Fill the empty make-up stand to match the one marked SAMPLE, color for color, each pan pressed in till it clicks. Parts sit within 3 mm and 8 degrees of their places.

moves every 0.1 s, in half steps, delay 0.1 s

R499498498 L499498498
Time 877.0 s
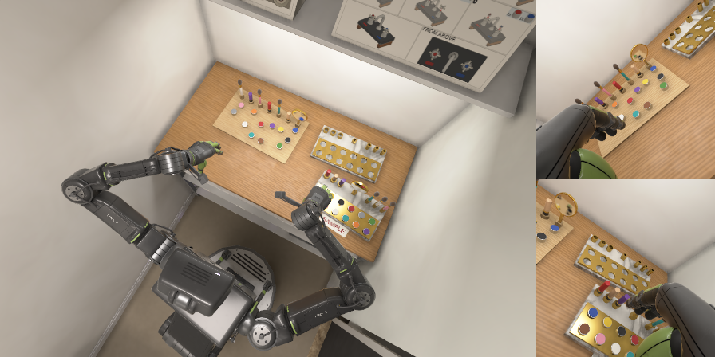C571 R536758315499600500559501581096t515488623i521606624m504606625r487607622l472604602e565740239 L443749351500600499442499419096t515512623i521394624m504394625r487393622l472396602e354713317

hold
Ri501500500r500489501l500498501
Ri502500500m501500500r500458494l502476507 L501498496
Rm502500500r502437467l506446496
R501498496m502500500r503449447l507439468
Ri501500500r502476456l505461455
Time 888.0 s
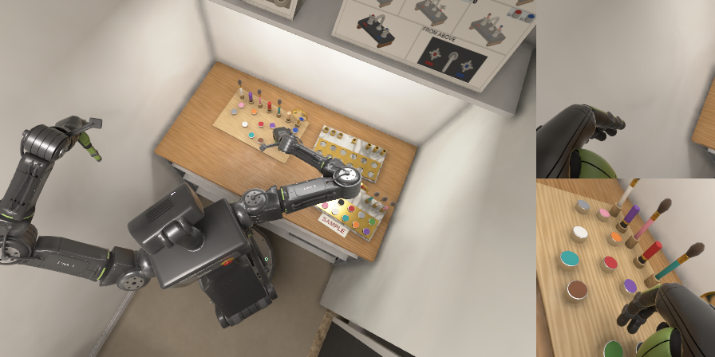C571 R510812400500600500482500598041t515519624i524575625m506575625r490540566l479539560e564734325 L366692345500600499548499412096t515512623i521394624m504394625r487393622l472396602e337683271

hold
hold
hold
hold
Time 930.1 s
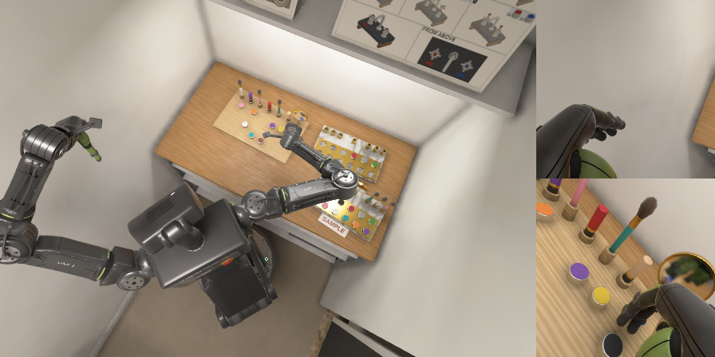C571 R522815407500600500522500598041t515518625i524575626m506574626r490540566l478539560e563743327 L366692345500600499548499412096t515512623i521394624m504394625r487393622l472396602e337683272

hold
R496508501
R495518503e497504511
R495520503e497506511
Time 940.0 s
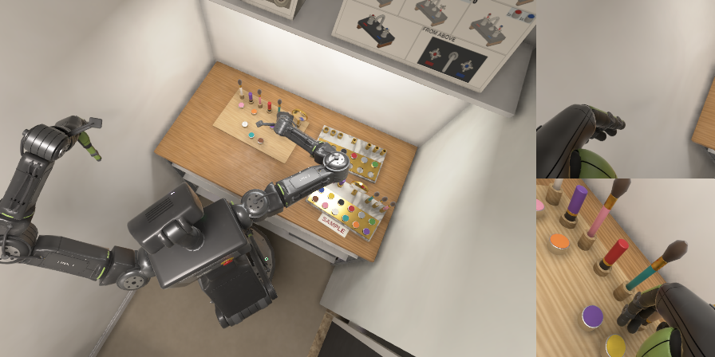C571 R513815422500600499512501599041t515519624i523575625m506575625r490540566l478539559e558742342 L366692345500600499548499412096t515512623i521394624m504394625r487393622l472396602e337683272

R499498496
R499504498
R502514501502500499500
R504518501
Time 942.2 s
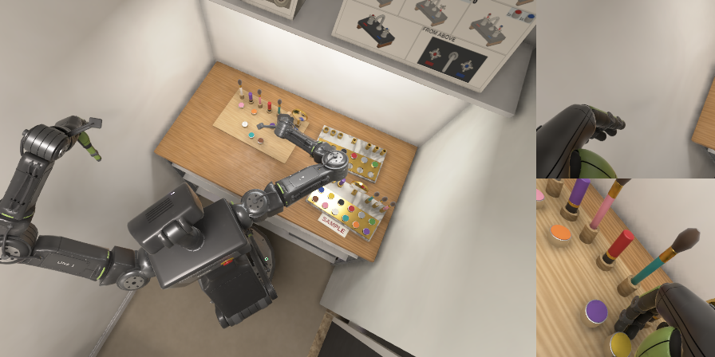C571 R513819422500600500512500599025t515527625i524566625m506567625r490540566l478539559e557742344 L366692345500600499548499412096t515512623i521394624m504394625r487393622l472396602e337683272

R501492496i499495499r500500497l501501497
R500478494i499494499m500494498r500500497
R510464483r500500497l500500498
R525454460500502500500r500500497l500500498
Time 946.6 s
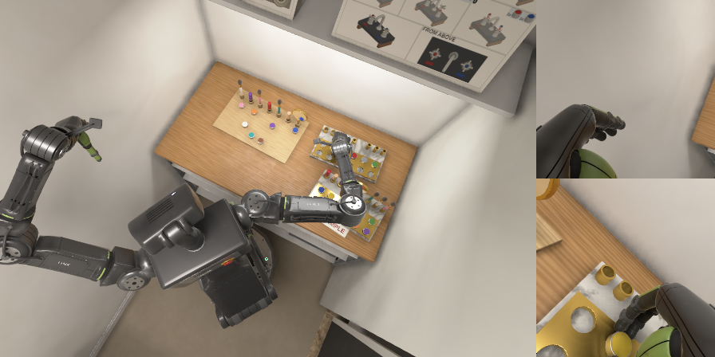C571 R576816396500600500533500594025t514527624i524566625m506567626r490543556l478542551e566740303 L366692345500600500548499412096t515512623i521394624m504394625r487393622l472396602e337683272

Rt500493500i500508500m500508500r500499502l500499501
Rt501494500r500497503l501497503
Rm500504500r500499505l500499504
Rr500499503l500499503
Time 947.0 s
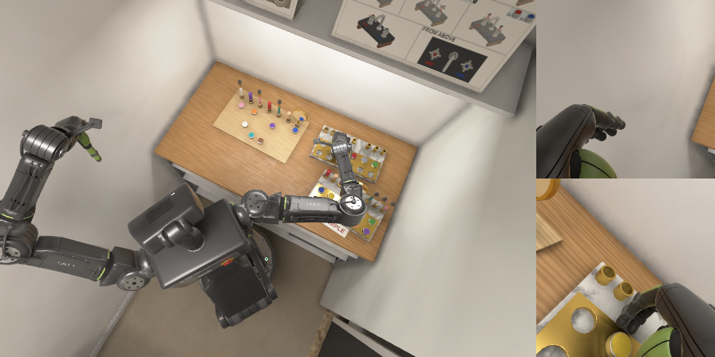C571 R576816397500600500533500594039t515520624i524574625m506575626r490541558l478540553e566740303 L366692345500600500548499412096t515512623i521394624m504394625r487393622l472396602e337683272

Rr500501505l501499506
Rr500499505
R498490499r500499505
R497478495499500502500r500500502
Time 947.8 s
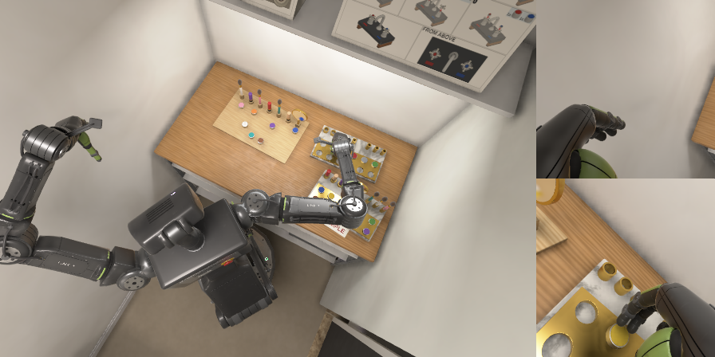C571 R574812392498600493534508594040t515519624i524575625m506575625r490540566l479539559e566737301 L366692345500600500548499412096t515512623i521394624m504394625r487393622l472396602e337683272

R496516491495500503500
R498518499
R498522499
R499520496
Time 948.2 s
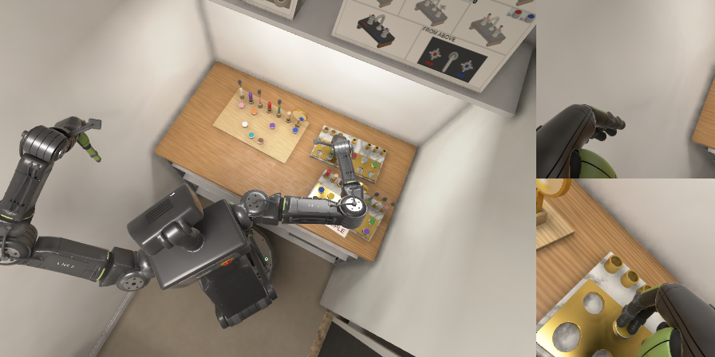C571 R573814390496600491533510594039t515519624i523573625m506573624r490540566l479539559e566736301 L366692344500600500548500412096t515512623i521394624m504394625r487393622l472396602e337683272

Ri500503501m500503501
hold
Ri501504501m500504502
R499510496
R499496496i501504502m501504502
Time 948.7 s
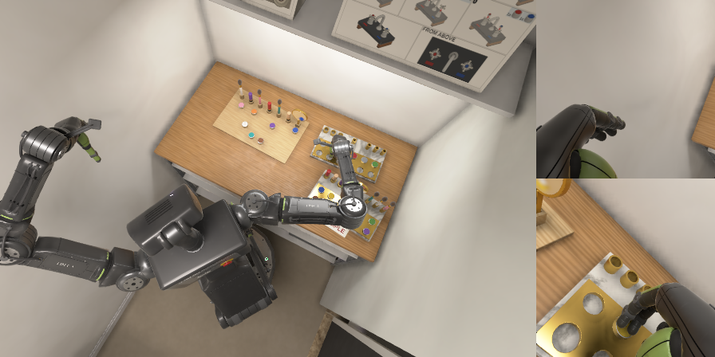C571 R573814390496600492533509594039t515519624i523573625m506573624r490540566l479539559e566737301 L366692344500600500548500412096t515512623i521394624m504394625r487393622l472396602e337683272

R490486503496506499500i501504502m501504502
R475484515498520499500
R463484524499530498500i500499499m500499499e502504522
R461486523501536498500i499497499e501508529
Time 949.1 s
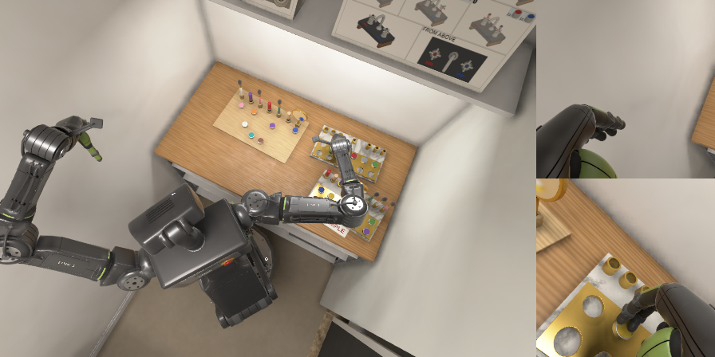C571 R572812391496599490537511592043t515519624i524577627m507577626r490540566l479539559e566735302 L367692345500600499548499412096t515512623i521394624m504394625r487393622l472396602e337683272

R463490524501540496500m499498499e501512537
R465496524501540496500e500510546
R465500524501538498500m500499500
R464502522501538498500
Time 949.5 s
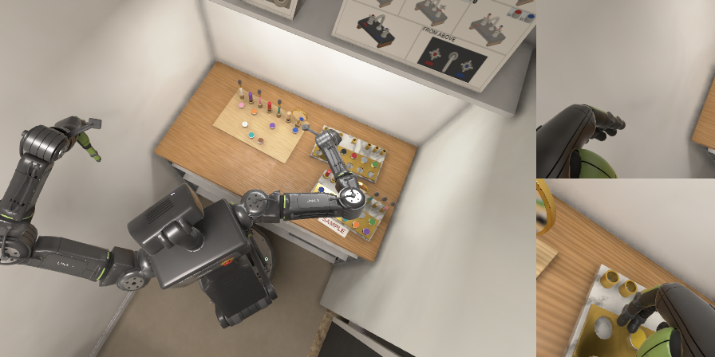C571 R564810397495600492564509577041t515519624i523575626m506575625r490540566l479539559e566738310 L366692344500600500548500412096t515512623i521394624m504394625r487393622l472396602e337683272

R462500522501538498500
R462500522501538498500
R462502522501540496500
R464502522501540496500
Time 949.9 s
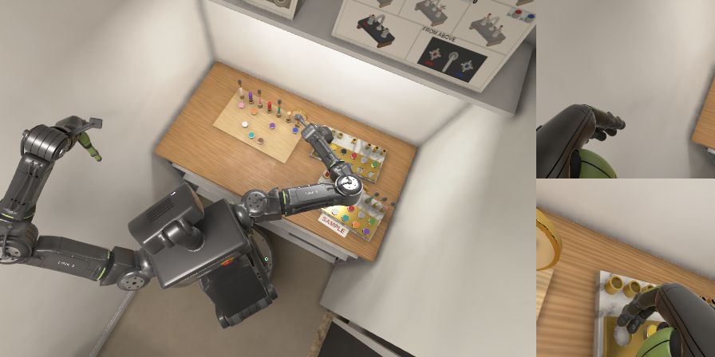C571 R556811402495600494583507556040t515519624i523575626m507575625r490540566l479539559e564739322 L366692345500600499548499412096t515512623i521394624m504394625r487393622l472396602e337683272

R464502522501538498500
R465502524501538498500
R464502522501538498500
R464502522501538498500
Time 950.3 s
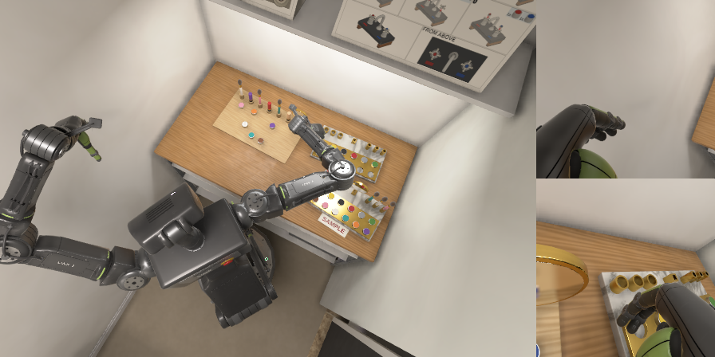C571 R549812407496600497596504529040t515519624i523575626m507575625r490540566l479539559e560740336 L366692345500600500548499412096t515512623i521394624m504394625r487393622l472396602e337683272

R464502522501538498500
R462502522501538496500
R464502520501538496500
R464502520501538498500
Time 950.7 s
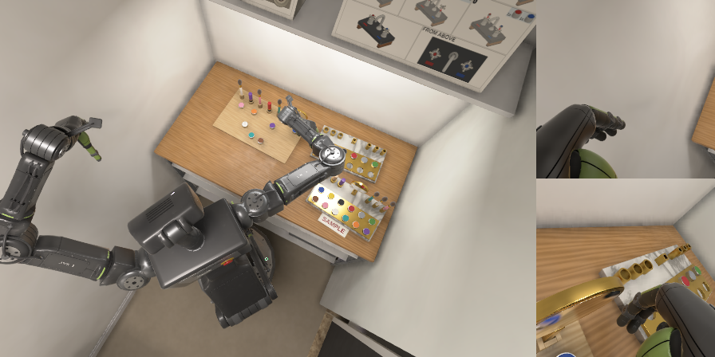C571 R541813413498600499600502501040t515519624i523575626m507575625r490540566l479539559e553742350 L366692345500600499548499412096t515512623i521394624m504394625r487393622l472396602e337683272

R466500521501538498500
R466500521501536498500e456500551
R468500519500528500500
R471500516500516500500
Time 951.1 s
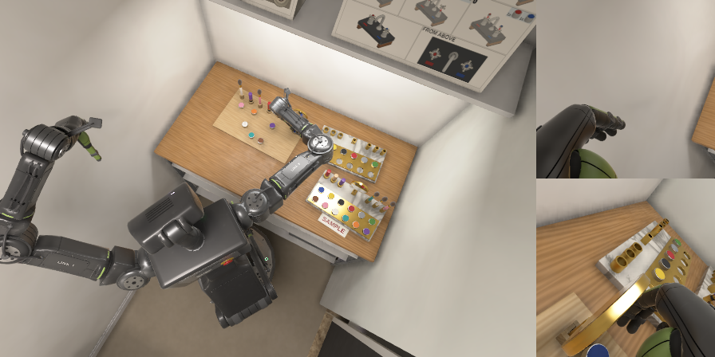C571 R534814418500600500596500472040t515519624i523575626m507574625r490540566l479539559e544743361 L366692345500600499548499412096t515512623i521394624m504394625r487393622l472396602e337683272

R480500509
R490498503
R498498499502500499500
hold
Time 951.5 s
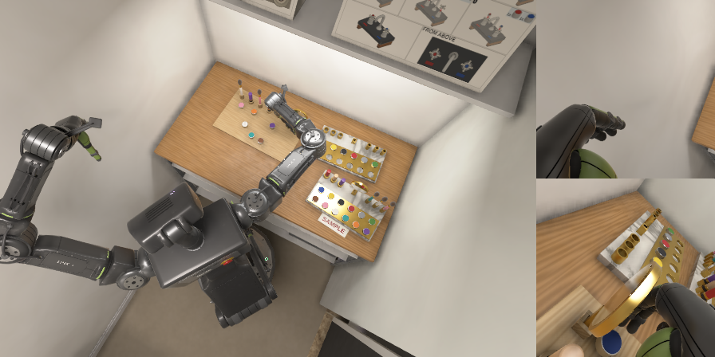C571 R530815421500600500594500466040t515519624i523575626m507574625r490540566l479539559e539743366 L366693345500600499548499412096t515512623i521394624m504394625r487393622l472396602e337683272

R501496498500500500500
R504496501
R510498506
R510502508
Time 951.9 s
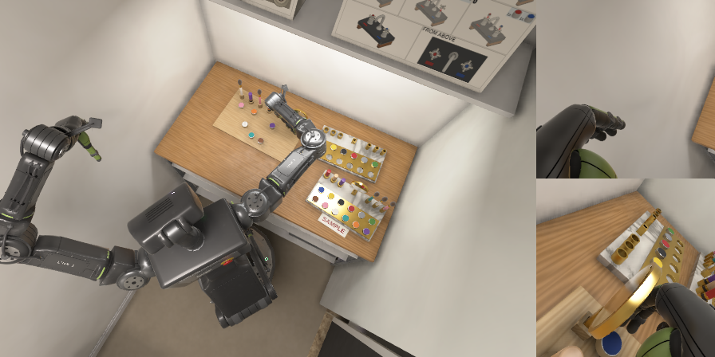C571 R530815421500600500594500465040t515519624i523575626m507574625r490540566l479539559e539743366 L366692345500600499548499412096t515512623i521394624m504394625r487393622l472396602e337683272

R505508503
R499514498
R499516496
R499512498
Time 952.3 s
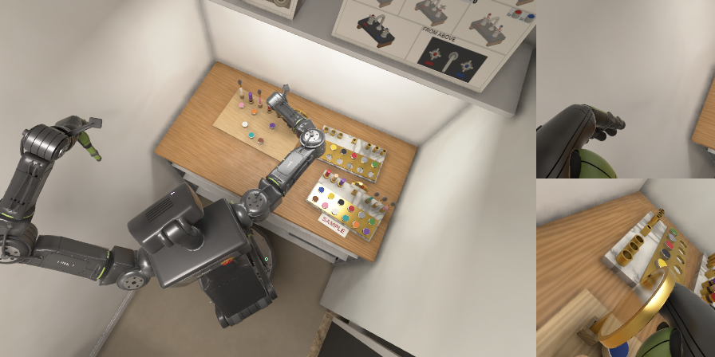C571 R532817422500600500594500465040t515519624i523575626m507574625r490540566l479539559e539744367 L366692345500600499548499412096t515512623i521394624m504394625r487393622l472396602e337683272

R499504498
hold
hold
hold
hold
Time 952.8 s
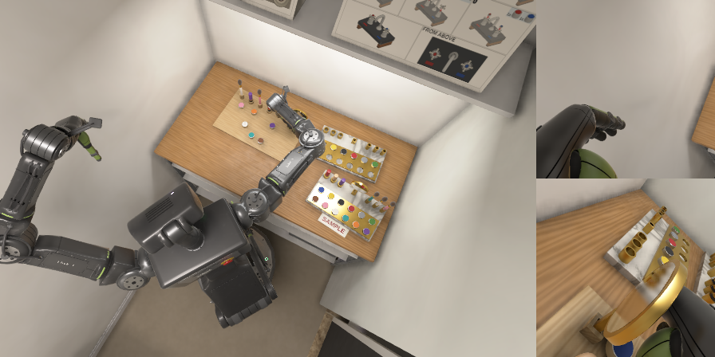C571 R532819422500600500594500465040t515519624i523575626m507574625r490540566l479539559e538745367 L366692345500600499548499412096t515512623i521394624m504394625r487393622l472396602e337683272

R499496496
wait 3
Rt500511500i500488500m500488500
hold
Rt500505500i500497500m500495500
R499496496t500504499i500498499m500499499r500500499
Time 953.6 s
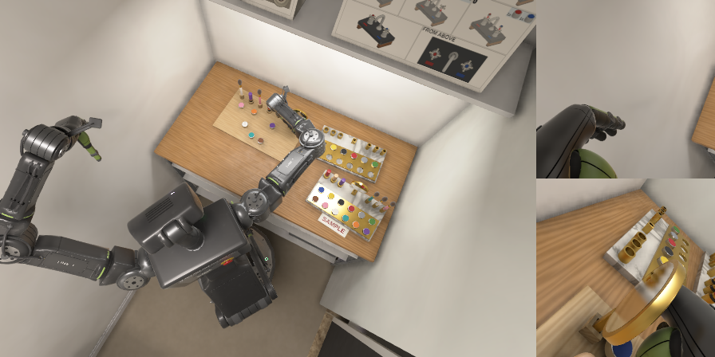C571 R532819422500600500594500465026t515526625i524566626m507567626r490540566l479539559e538745367 L366692345500600499548499412096t515512623i521394624m504394625r487393622l472396602e337683272

Rt501509498i500497499m499497498r500500497l500500498
Rt501511497i499495498m499494497l501500497
R501490498r500500497
R503478495t500509498i499496499m500493498r500500497l501501497
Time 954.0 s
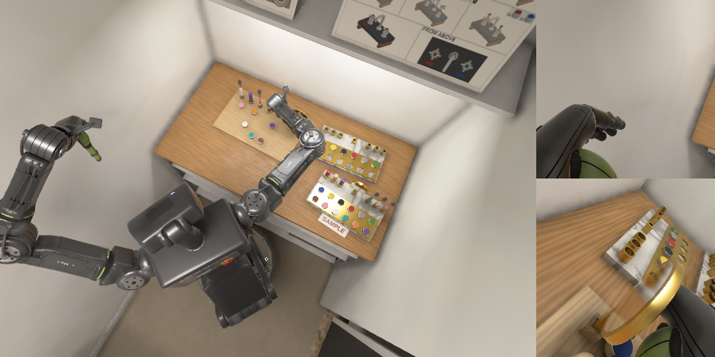C571 R532819422500600500594500465023t515528624i524565625m506567625r490540564l479539558e538745367 L366692345500600499548499412096t515512623i521394624m504394625r487393622l472396602e337683272

R512470491500494500500t500507499m500495499
R524470481500482500500r500500497l500500498
R535472476500472500500i500497499r500500497l500500498
R540478473500468500500t500508498l500500498
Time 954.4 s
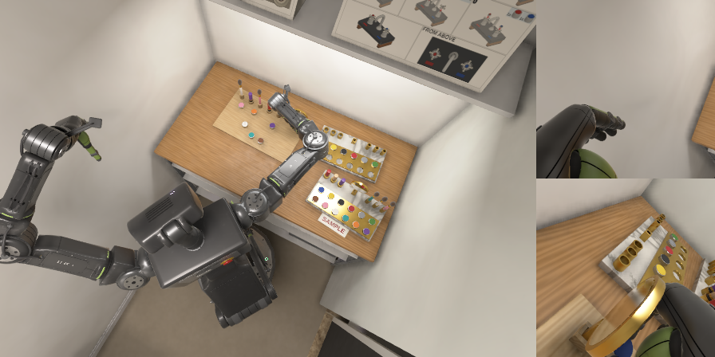C571 R535814421500600500596500471023t515527624i523564625m506567625r490540560l479540555e543743363 L366693345500600499548499412096t515512623i521394624m504394625r487393622l472396602e337683272

R540484473500466500500t500509497m500495498r500501498l500501498
R540488473500466500500t500510497i500496499m500494498
R540490473502466499500t500511497r500501498l500501499
R540492473502466499500t500509498r499501499l500501499
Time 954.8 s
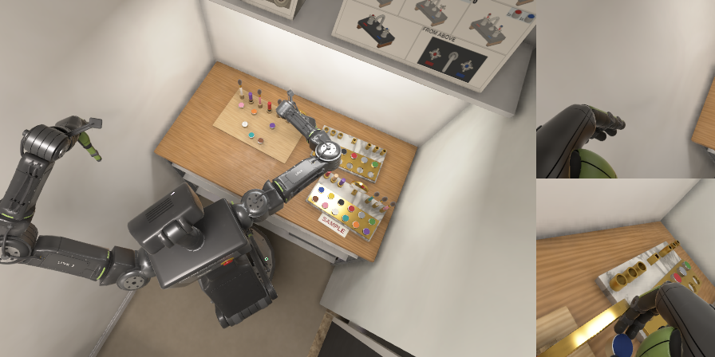C571 R544811415500600499600500496023t515527624i524564625m506567625r490541558l479540552e552742351 L366692345500600499548499412096t515512623i521394624m504394625r487393622l472396602e337683272

R540494471500464500500t500508499i499497500r499501499
R540494471500464500500t500507499i499498500m500495499r499501499l500501499
R542496472500466500500r500501499
R542496472500466500500t500509498i500497499m500495498e526500433
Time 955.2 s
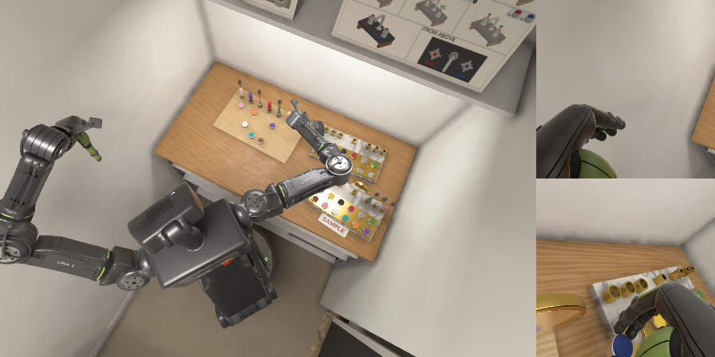C571 R552810409500600500597500523023t515527624i524564625m506567625r490542556l478541551e560740337 L366692345500600499548499412096t515512623i521394624m504394625r487393622l472396602e337683272

R538500473502466499500t500508498i500498499r500501500e522500434
R537504474502468499500e519500439
R532506479500478500500
R523514484500490500500
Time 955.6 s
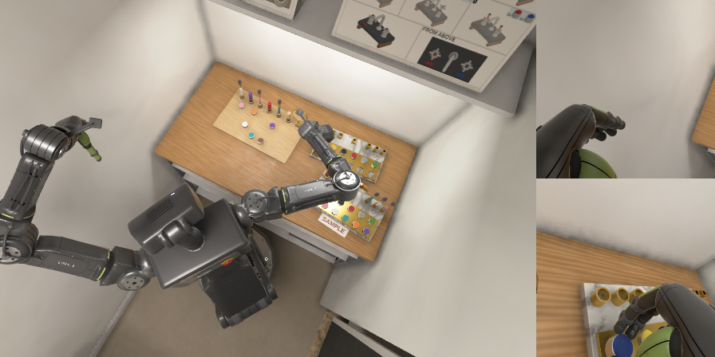C571 R561810404500600500589500546023t515527624i524564625m506567625r490543556l478542551e564740323 L366692345500600499548499412096t515512623i521394624m504394625r487393622l472396602e337683272

R512512491
hold
R499498498
hold
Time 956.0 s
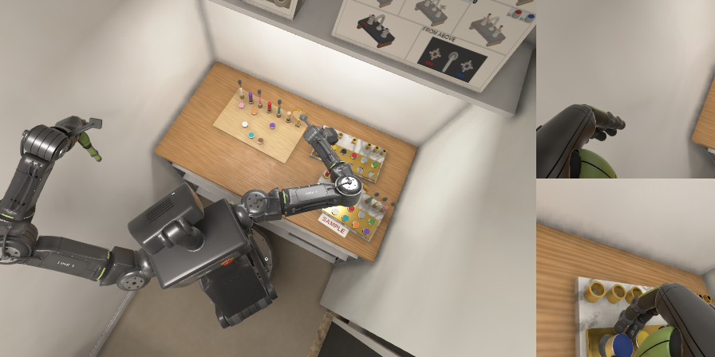C571 R564813402500600500586500550023t515527624i524564625m506567625r490543556l478542551e565740320 L366692345500600499548499412096t515512623i521394624m504394625r487393622l472396602e337683272

hold
R498500501
R497502505
R498504507
R497506505
R498508501
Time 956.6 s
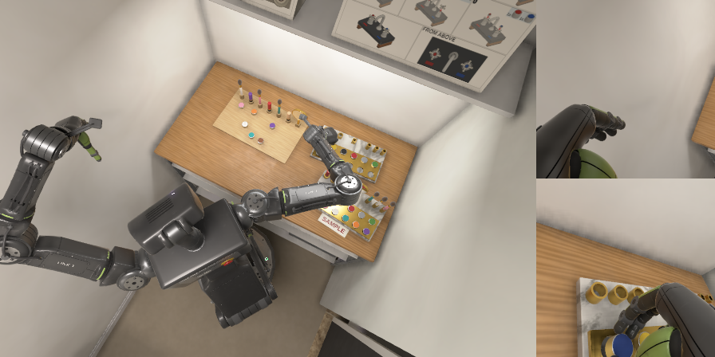C571 R564814403500600500587500550023t515527624i524564625m506567625r490543556l478542551e565740321 L366692345500600500548499412096t515512623i521394624m504394625r487393622l472396602e337683272

R498508499
R499506498
R499504498
hold
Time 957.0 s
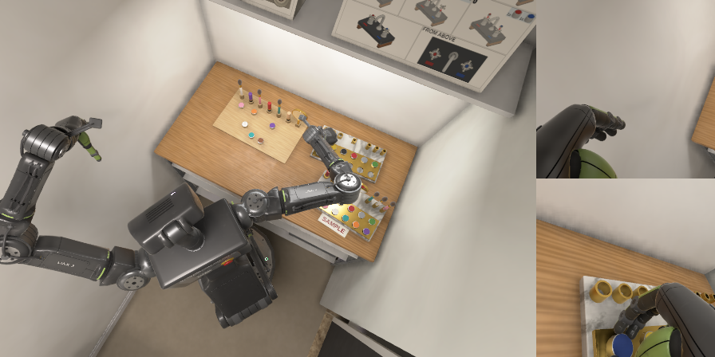C571 R564816403500600500587500550023t515527624i524564625m506567625r490543556l478542551e564740322 L366692345500600499548499412096t515512623i521394624m504394625r487393622l472396602e337683272

hold
Rt500507499m500496499
Rt500503500i500499500m500498500
Rt500499500i500501500m500501500
Rt500497500i500503500m500503500
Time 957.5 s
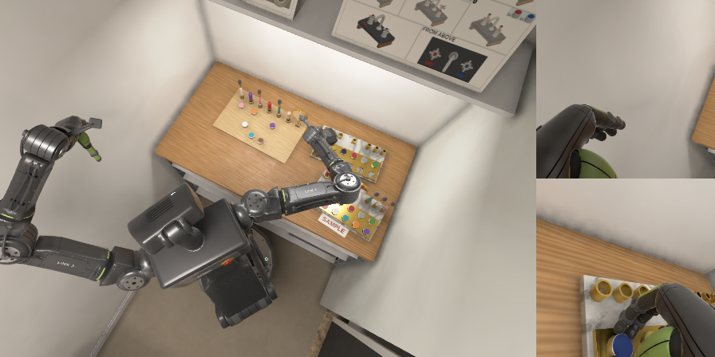C571 R564816403500600500587500550024t515527625i524564625m506567626r490543556l478542551e564740322 L366692345500600499548499412096t515512623i521394624m504394625r487393622l472396602e337683272

Rt500496500i500505500m500504500
Rt500492499i500508500m500507499r500498502l500499501
Rt500494500i500507501m500505500r500499504l501498505
Ri500505500r500497505l500499504
